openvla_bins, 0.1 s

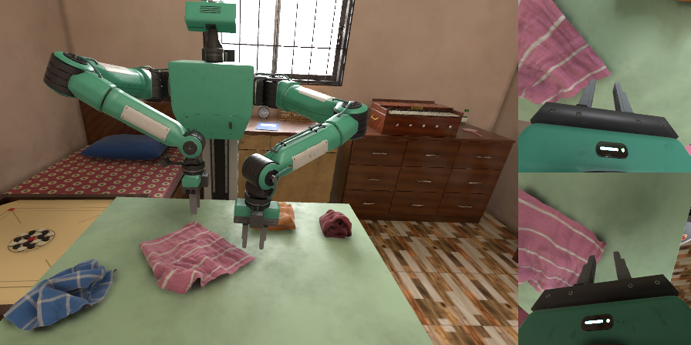R -205 111 902, -4 93 36, -1 -36 93, 34. L -16 188 750, -10 91 39, 100 9 4, 34. Base. Camera 1320, 4 -91 -40

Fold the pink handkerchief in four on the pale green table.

127 132 129 128 128 128 80 128 131 130 128 128 128 79 128 128 128
